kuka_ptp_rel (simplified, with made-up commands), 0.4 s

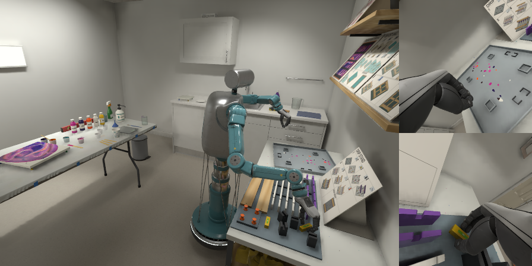R joints -3 48 30 83 22 -71 42, 347 -701 29, 0 0 -100, 42 -91 0, 28, tips 15 25 124, 21 68 125, 4 68 125. L joints 82 50 -72 120 58 -77 51, 483 159 212, 0 0 -100, -95 32 0, 0, tips 14 -42 123, 21 -50 125, 4 -49 124. Torso joints 355. Base. Camera -107 -1458 738, -5 93 -36, 100 6 3

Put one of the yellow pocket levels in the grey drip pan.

R: GRIP(14.8)
R: SET_thumb({thumb_x 0.1, thumb_y 4.7, thumb_z 0.0})
R: SET_index({index_x 0.0, index_y -5.5, index_z 0.0})
R: SET_middle({middle_x 0.0, middle_y -6.7, middle_z 0.1})
